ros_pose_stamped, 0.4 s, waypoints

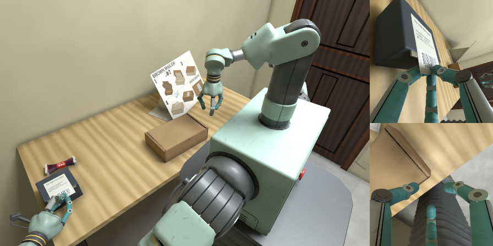R 374 -312 188, 0 0 -100, -98 -18 0, 50, tips 0 -33 147, 29 17 147, -28 16 146. L 542 350 73, 61 -77 -21, 13 -17 98, 2, tips 0 11 147, 7 -4 148, -7 -4 148. Base. Camera -64 429 773, 49 -61 -62, -78 -63 1
right_pose: {position: {x: 0.3737, y: -0.3116, z: 0.1885}, orientation: {x: 0.767, y: -0.641, z: -0.001, w: 0.003}}
right_gripper: {position: 0.0495}
right_thumb: {thumb_x: 0.0000, thumb_y: -0.0329, thumb_z: 0.1468}
right_index: {index_x: 0.0288, index_y: 0.0165, index_z: 0.1468}
right_middle: {middle_x: -0.0279, middle_y: 0.0160, middle_z: 0.1460}
left_pose: {position: {x: 0.5422, y: 0.3501, z: 0.0728}, orientation: {x: 0.735, y: 0.255, z: 0.205, w: 0.593}}
left_gripper: {position: 0.0018}
left_thumb: {thumb_x: 0.0000, thumb_y: 0.0107, thumb_z: 0.1471}
left_index: {index_x: 0.0068, index_y: -0.0040, index_z: 0.1478}
left_middle: {middle_x: -0.0070, middle_y: -0.0041, middle_z: 0.1477}
base: {forward: 0.0000, left: 0.0000, turn_left: 0.000}

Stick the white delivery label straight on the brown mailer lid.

right_pose: {position: {x: 0.3980, y: -0.3027, z: 0.1860}, orientation: {x: 0.750, y: -0.661, z: 0.006, w: -0.003}}
right_gripper: {position: 0.0494}
right_thumb: {thumb_x: 0.0000, thumb_y: -0.0327, thumb_z: 0.1466}
right_index: {index_x: 0.0283, index_y: 0.0161, index_z: 0.1462}
right_middle: {middle_x: -0.0282, middle_y: 0.0161, middle_z: 0.1461}
left_pose: {position: {x: 0.5332, y: 0.3510, z: 0.1009}, orientation: {x: 0.735, y: 0.256, z: 0.205, w: 0.593}}
left_gripper: {position: 0.0000}
left_thumb: {thumb_x: 0.0000, thumb_y: 0.0021, thumb_z: 0.1438}
left_index: {index_x: -0.0029, index_y: 0.0017, index_z: 0.1418}
left_middle: {middle_x: 0.0024, middle_y: 0.0016, middle_z: 0.1418}
